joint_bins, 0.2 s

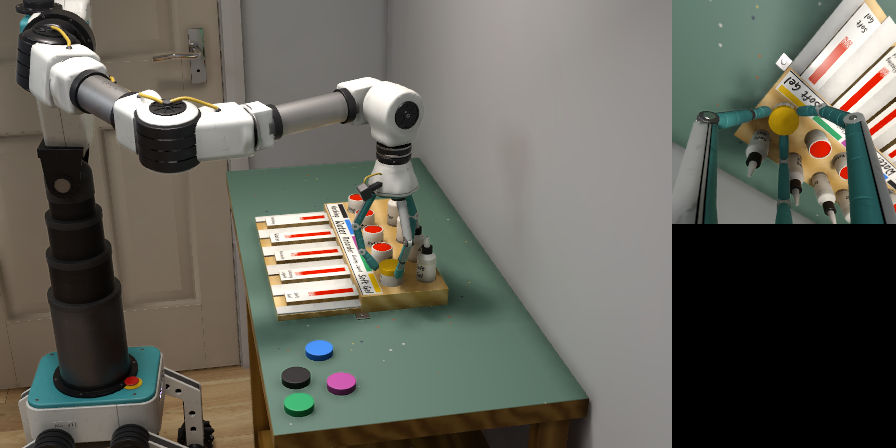R joints 82 57 -78 84 83 -92 -79, 637 -443 66, 0 0 -100, -27 96 0, 44, tips 0 -28 199, 24 14 199, -25 14 199. Torso joints 326. Base. Camera 410 -1889 842, 8 90 -43, 100 -9 -1

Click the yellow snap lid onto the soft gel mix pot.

129 128 128 128 128 127 128 72 128 125 128 131 130 128 124 130 128 128 128 128 128
